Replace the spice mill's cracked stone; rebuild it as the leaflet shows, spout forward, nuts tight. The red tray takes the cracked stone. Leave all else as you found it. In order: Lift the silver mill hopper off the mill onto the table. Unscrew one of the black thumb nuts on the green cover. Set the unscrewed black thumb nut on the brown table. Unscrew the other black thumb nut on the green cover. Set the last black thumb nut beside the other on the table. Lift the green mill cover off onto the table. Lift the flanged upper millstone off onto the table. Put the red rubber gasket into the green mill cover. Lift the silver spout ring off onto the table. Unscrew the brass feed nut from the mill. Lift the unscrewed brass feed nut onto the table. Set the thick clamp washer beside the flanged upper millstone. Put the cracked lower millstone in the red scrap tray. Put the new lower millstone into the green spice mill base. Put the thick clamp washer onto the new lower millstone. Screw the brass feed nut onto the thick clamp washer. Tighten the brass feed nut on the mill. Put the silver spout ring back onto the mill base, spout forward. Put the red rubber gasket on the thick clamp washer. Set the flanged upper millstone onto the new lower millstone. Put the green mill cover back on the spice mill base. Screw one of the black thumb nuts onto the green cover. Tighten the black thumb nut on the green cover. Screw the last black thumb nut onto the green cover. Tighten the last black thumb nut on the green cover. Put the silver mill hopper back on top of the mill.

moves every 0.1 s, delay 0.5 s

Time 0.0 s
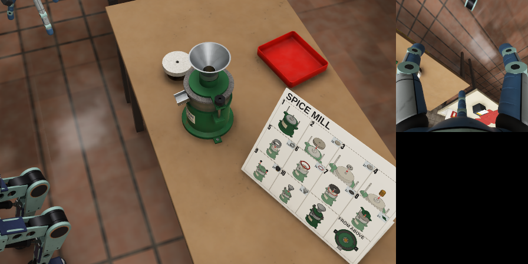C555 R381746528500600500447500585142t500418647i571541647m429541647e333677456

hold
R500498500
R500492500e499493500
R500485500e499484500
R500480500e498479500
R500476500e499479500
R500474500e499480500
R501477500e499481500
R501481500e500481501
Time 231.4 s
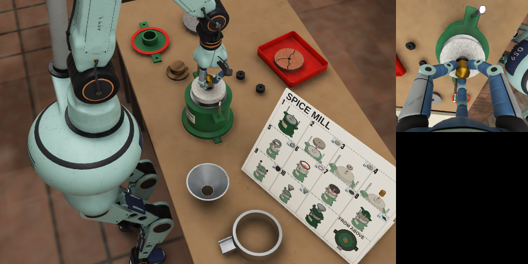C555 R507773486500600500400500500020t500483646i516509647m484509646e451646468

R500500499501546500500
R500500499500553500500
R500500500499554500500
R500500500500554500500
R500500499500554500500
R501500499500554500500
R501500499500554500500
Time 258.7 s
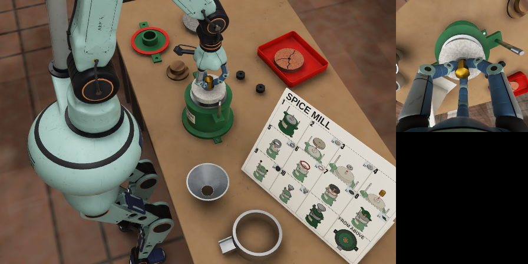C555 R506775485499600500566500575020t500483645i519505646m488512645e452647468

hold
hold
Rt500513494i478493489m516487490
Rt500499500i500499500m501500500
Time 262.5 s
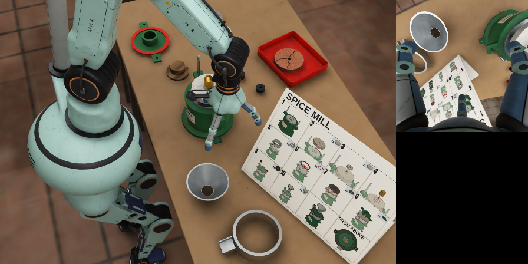C555 R515765437499600501549500587142t500409641i579545641m421545642e454647461

R509520453499493499500
R509522453499493499500
R509525454499494500500
R509527457499494500500
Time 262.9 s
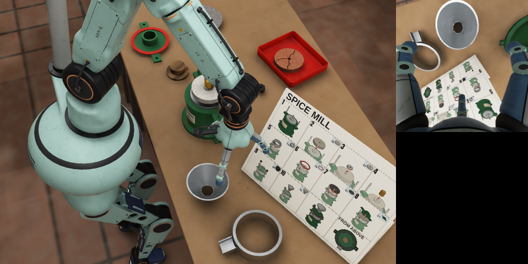C555 R519771415500600501540499592142t500409641i579545641m421545642e466651451

R507529463499495499500
R505528472499496499500
R503523483
R502517492499499500500
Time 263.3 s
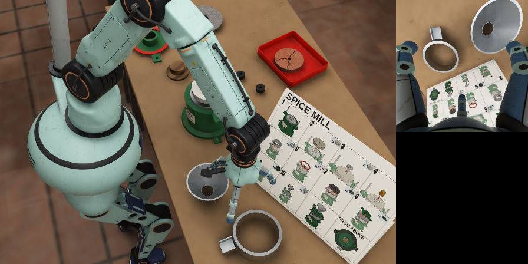C555 R523779394500600501530499595142t500409641i579545641m421545642e476659438

R501509497
hold
R500501501
hold
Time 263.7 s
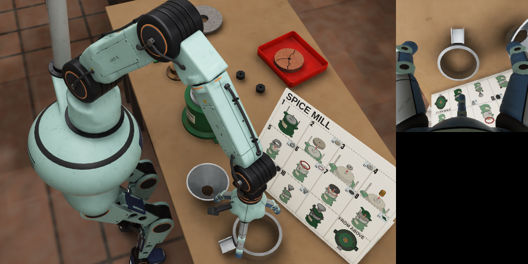C555 R526791378500600501522499597142t500409641i579545641m421545642e483669425

hold
hold
R508502503
R516506507
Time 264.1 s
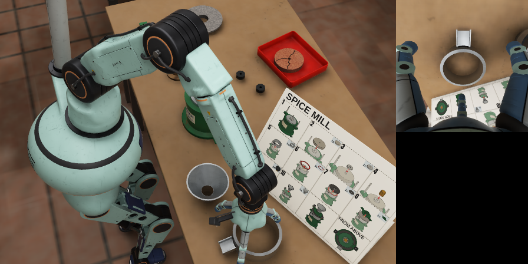C555 R526796375500600500521500598142t500409641i579545641m421545642e485672422

R521514510
R522520510
R515523507
R507525503
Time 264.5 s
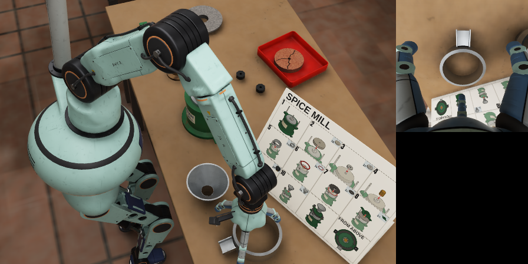C555 R526796376500600500522500598142t500409641i579545641m421545642e485672422

R501521500
R500515500
R500507500
hold
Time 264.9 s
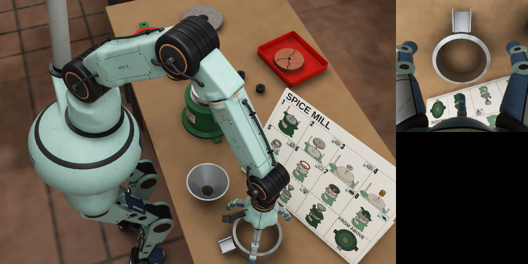C555 R535803380500600500521500598142t500409641i579545641m421545642e491677423

hold
Rt500506504i495497504m507496505
Rt500512505i490494505m513493505
Rt500512504i489494504m513492504
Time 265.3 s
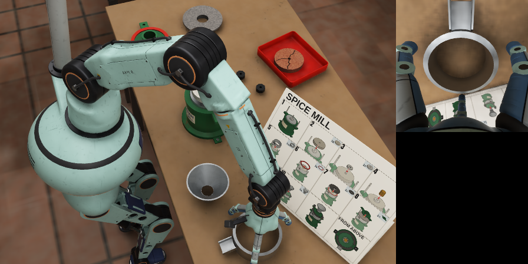C555 R536811380500600500522500598142t500409641i579545641m421545642e495683421

Rt500509502i490494502m511494501
Rt500504501i488493501m510494500
Rt500502500i495497500m504498500
Rt500503500i496497500m499500500
Rt500507500i499499500m501499500
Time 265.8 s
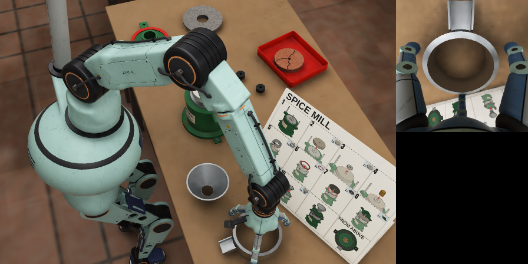C555 R536811380500600500522500598142t500415645i575543644m427542645e495683421

Rt500507502i487493502m514492502
Rt500516504i474485502m526485502
Rt500523504i465480500m535480500
hold
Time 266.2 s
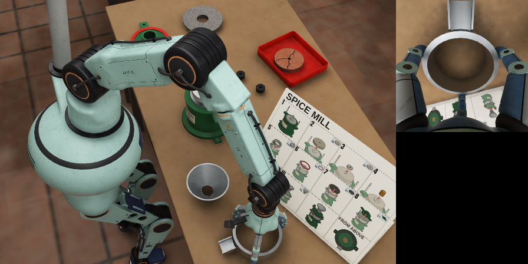C555 R536811380500600500522500598130t500423647i562536646m438535646e495683421

hold
R500490500
R500477500
R500461502
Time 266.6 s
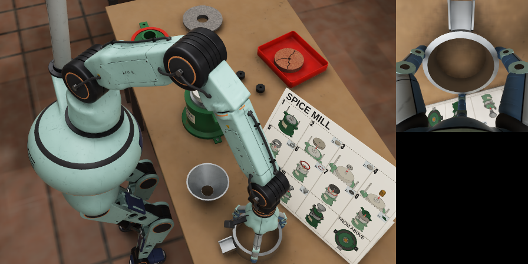C555 R536811380500600500522500598127t500425647i561535647m440535647e495683421

R499450505
R497445508
R496447512
R495449517
R494450523
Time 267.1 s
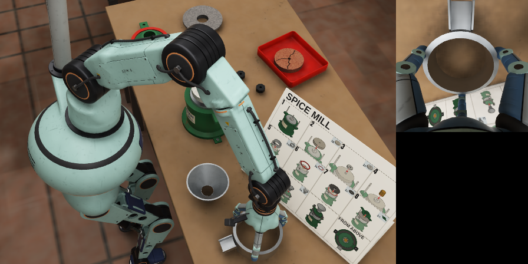C555 R536806380500600500522500598126t500426647i560535647m440535647e493680422

R492453528
R491457533
R490462538
R488467541
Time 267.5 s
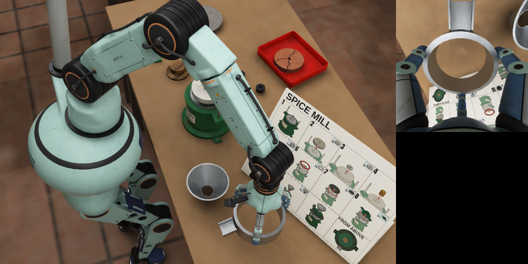C555 R535784383501600500522500598126t500426647i560535647m440535647e484668430

R487471545
R486475548
R486480550501499500500
R485485552
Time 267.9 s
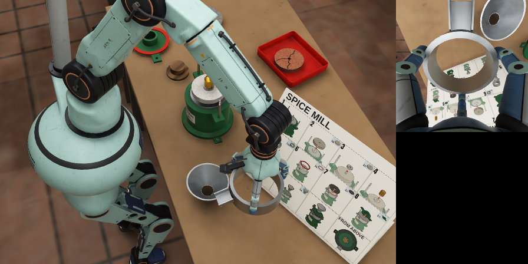C555 R532764395501600499522500598126t500426647i560535647m440535647e473656442

R485489552
R485492552
R485496553
R485499552
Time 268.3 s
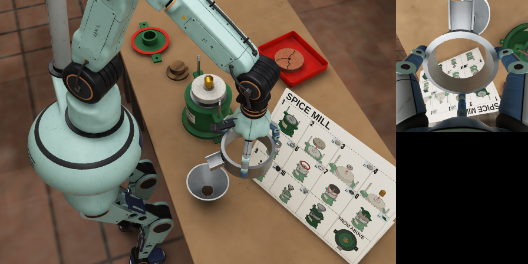C555 R526751414500600499522501598126t500426647i560535647m440535647e460649455

R485502553
R485504552
R485507552
R485511551
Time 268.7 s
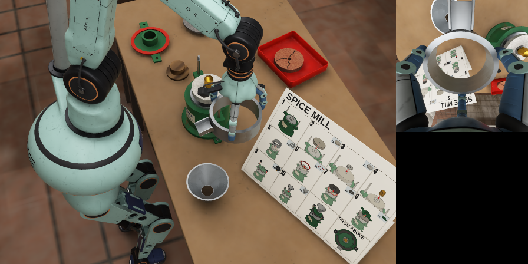C555 R520747437501600499521501598126t500426647i560535647m440535647e446645463

R486515549
R487518545
R491521532
R494523518
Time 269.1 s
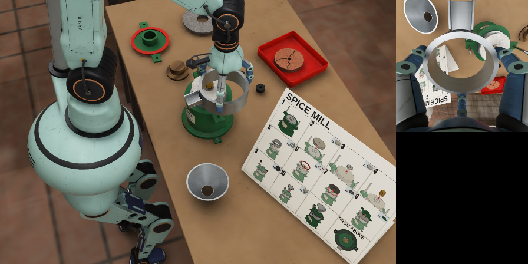C555 R514748460501600499521501598126t500426647i560535647m440535647e437644465

R497526508
R499527503
R500528500
R500527500
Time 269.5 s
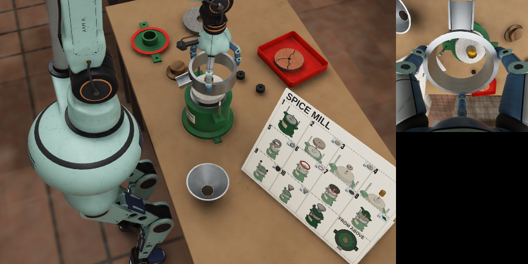C555 R508754481501600499521501598126t500426647i560535647m440535647e437644464

R500522500
R500516500
R499508500
hold
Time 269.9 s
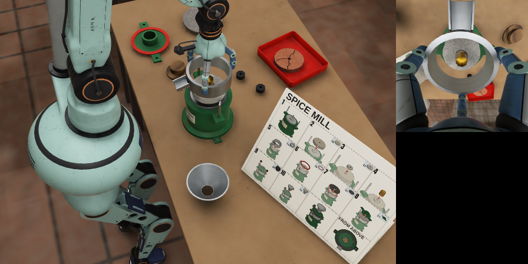C555 R506766486500600500521500598126t500426647i560535647m440535647e445645466

hold
hold
R500499500t501523504i467480500m533480500
R500501500
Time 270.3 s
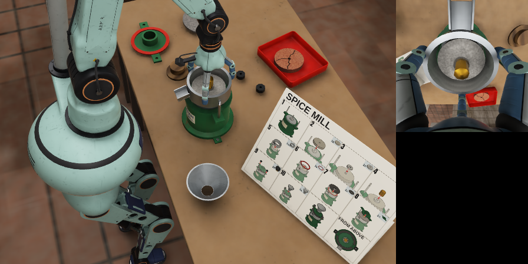C555 R507776486500600500521500598126t500426647i560535647m440535647e453647469

R500503500
R500504500
R500504500
R500503500
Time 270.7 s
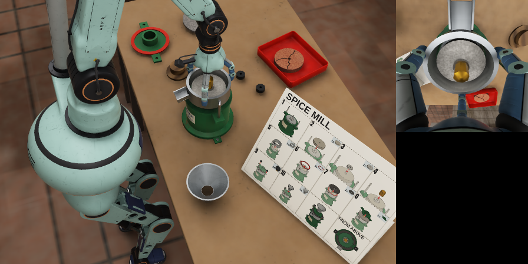C555 R506777486501600500521500598126t500426647i560535647m440535647e454647469

R500503500
R500504500
R500504500
R500503500
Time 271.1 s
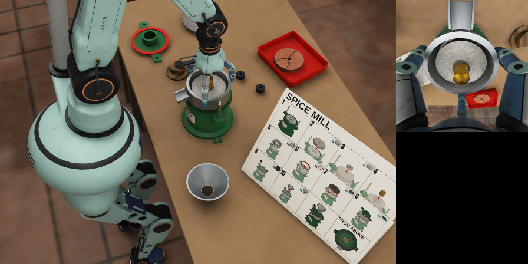C555 R507779486500600500521500598126t500425648i560535647m440535647e455647469

R500499500
hold
hold
hold
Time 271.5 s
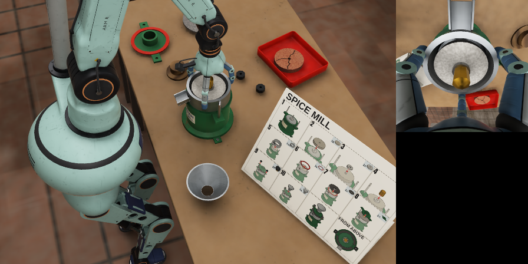C555 R507781486500600500521500598126t500425648i560535647m440535647e457648470

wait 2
R500500500t501517503i475485501m525485501
Rt500506502i492495502m508495502
Rt500499500i501501500m499501500
Rt500497500i503501500m497502500
Rt500496500i504502500m496502500
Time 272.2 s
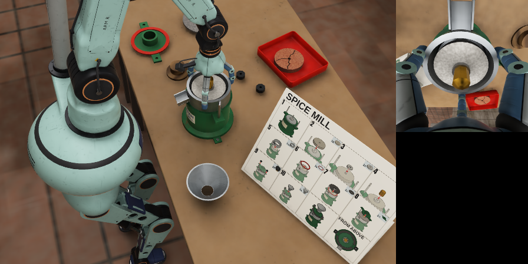C555 R507781486500600500521500598127t500425647i560535647m439535647e457648470

Rt500496500i506504500m494503500
Rm496502500
Rt500501499i502502500
hold
Rt500502500
Rt500501500
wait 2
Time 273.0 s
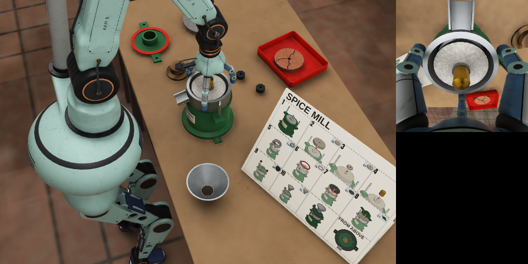C555 R507781486500600500521500598142t500420647i568540646m432539647e457648470

R500491500t500488495i510506495m490506495
R500480500t500487495i511506495m489506495
R499474500
R499472500
R500471500
R499471503
R492474514500500501500
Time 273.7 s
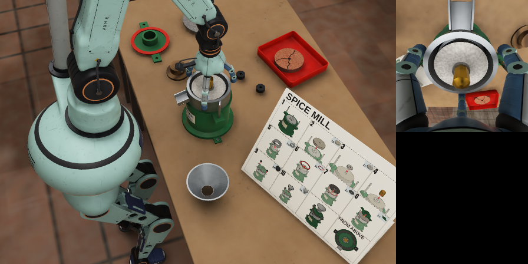C555 R507779486501600500521500598142t500419646i570541646m430540646e456648470

R485478528
R478488539
R474498544
R473505547
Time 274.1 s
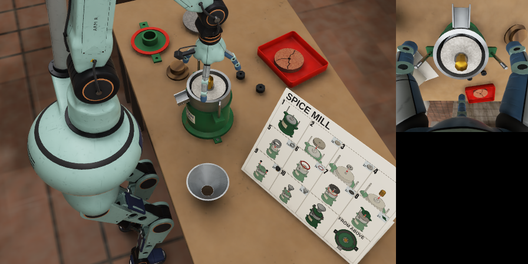C555 R506767486501600500521500598142t500409642i579546642m421545642e446645466

R473509547
R473512547
R473514547
R474516546
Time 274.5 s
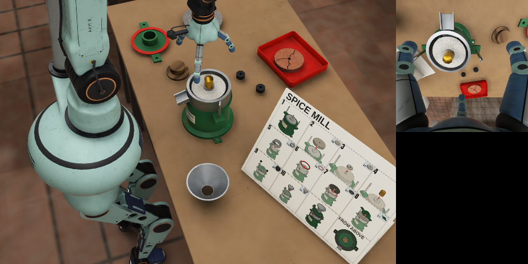C555 R500758497501600500521500598142t500409642i579546642m421545642e439644463

R473519546
R474520544
R475522543
R475524544
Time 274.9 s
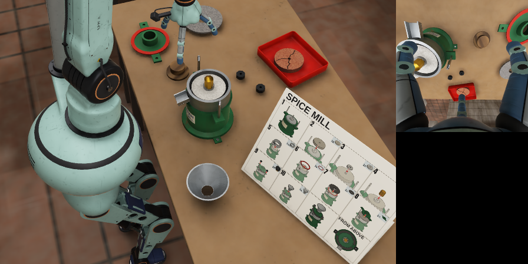C555 R489761517501600499521501598142t500409642i579546642m421545642e444645467

R475526543
R476529542
R476531540
R478534537
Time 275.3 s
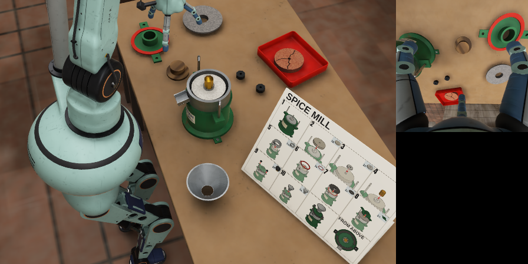C555 R478768537501600499521501598142t500409642i579546642m421545642e450648480

R480538534
R484540528
R488538520
R493530511
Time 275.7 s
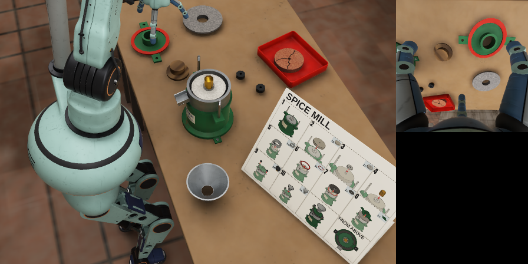C555 R467780556501600499521501598142t500409642i579546642m421545642e453654498

R498521505
R499511501
hold
hold
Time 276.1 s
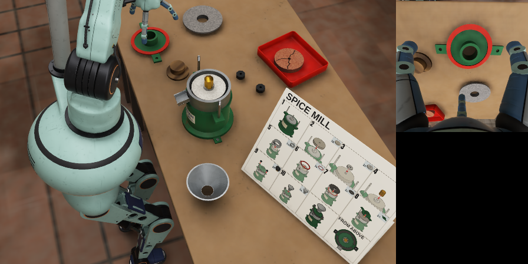C555 R459795571500600499521501598142t500409642i579546642m421545642e452665517

hold
hold
R500508500501500500500
R500516501502500500500
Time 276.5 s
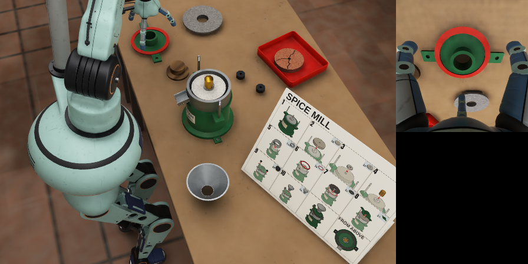C555 R457805574500600500521500598142t500409642i579546642m421545642e452672524

R500522501502500500500
R500524500
R500520499
R500513500
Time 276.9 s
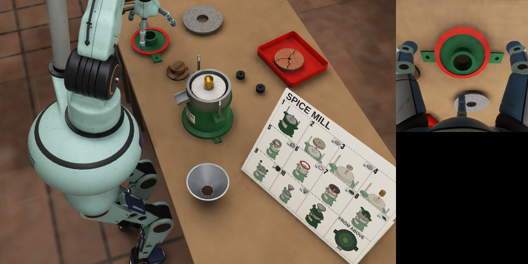C555 R457805574500600500521499598142t500409642i579546642m421545642e452672524

R500507500
hold
hold
hold
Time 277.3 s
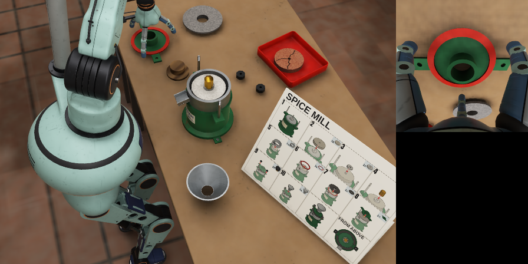C555 R457815574500600502521498598142t500409642i579546642m421545642e454677528

Rt500516505i488493505m511494505
hold
Rm510495504
Rt500503501i493496501m507496501
Rt500501501i495497501m505497501
Rt500502501i499500500m501500500
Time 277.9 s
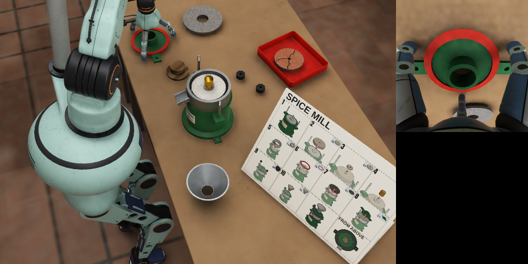C555 R457817574500600503521497598142t500409642i579545642m422545642e454679530

Rt500500501i497499501m503499501
Rt500498500i492496502m508496502
Rt500500501i489494503m511494503
Ri491495503
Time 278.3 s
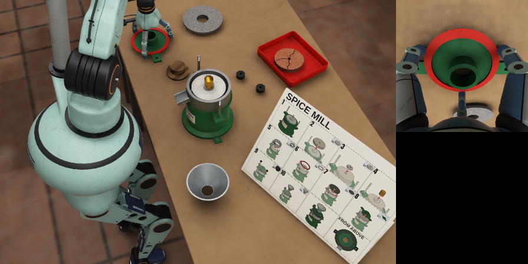C555 R457817574500600502521498598138t500422646i566538646m433538646e454679530

Rt500502501i492496502m508496502
Ri492497502m508497502
hold
hold
R500491500
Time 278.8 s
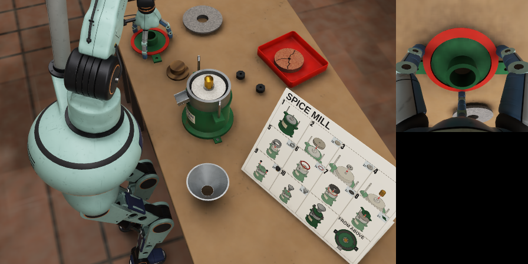C555 R457817575500600502521498598137t500420647i565537647m434537647e454679530

R500481500
R500474499
R501469498m507496502
R505463493i493496502
R509460485
R514461476
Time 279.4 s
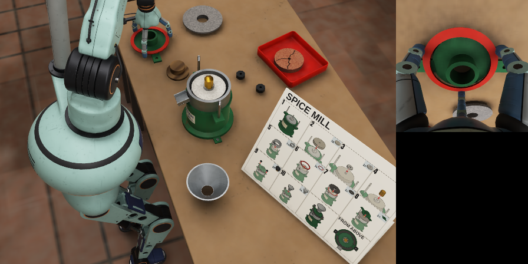C555 R457814575500600502521498598137t500420647i565536647m435536647e454678529

R518464469
R521467464t500503501
R522470462
R523472461
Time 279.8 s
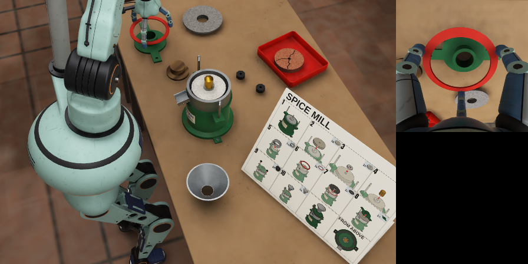C555 R458800572500600503521497598137t500420647i565536647m434536647e453669521

R523474461
R523476460499500499500
R524477459
R525479459
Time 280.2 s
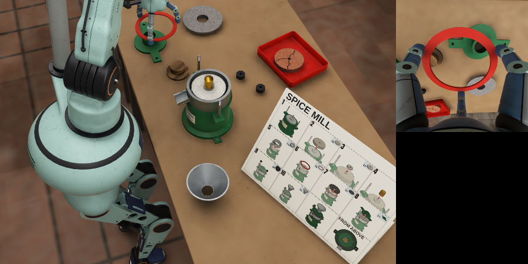C555 R466784558500600503521497598137t500420647i565535647m434536647e453657503

R525480459
R525481458
R525483457
R526484456
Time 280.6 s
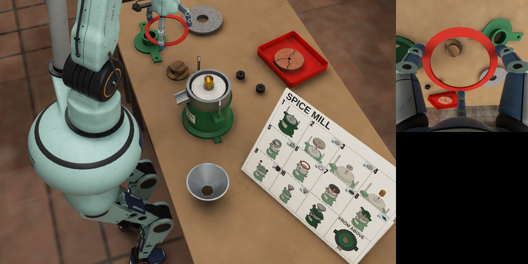C555 R476773540501600503521496598137t500420647i565535647m434536647e451649484

R526486456
R527489456
R527493456
R527500455i494496501m507495502
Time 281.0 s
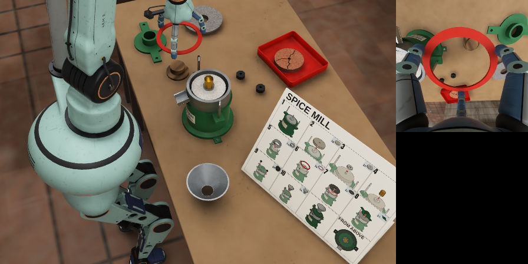C555 R486764522500600504521496598137t500420647i565535647m434536647e446645469

R525507458
R518517470
R510526485
R504530494
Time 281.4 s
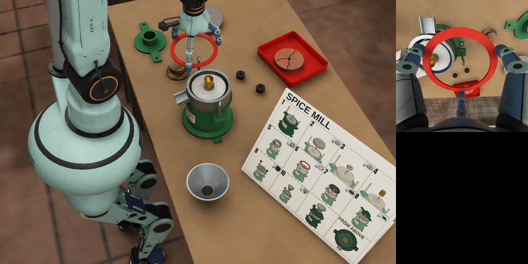C555 R497758502500600504521496598137t500420647i565535647m434536647e439644463

R502528498
R500523499
R500517499
R500509500
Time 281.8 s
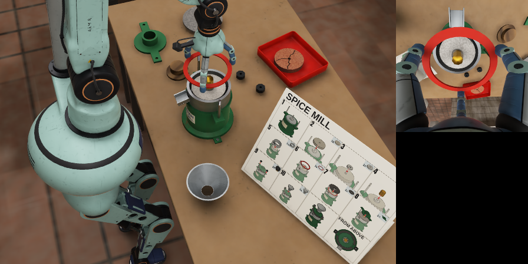C555 R506763487500600504521496598137t500419646i565534647m434535647e441644465

hold
hold
hold
R500501500
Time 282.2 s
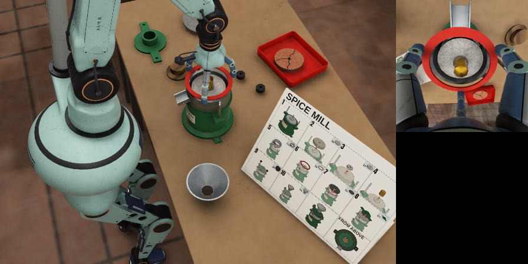C555 R506774486500600503521497598137t500419646i565534647m434535647e451646468

R500503501499500500500
R500504501
R500504500
R500504500
R500503500
